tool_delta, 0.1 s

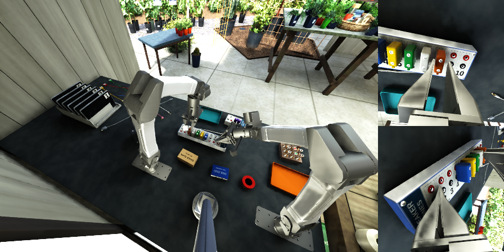R 151 595 369, -74 59 33, -54 -81 24, 0. L 1 566 426, -2 100 -2, -92 -1 39, 21. Camera 639, 0 79 62, 100 0 0

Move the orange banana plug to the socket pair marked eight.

R500500500500500500500 L497491486501499498500
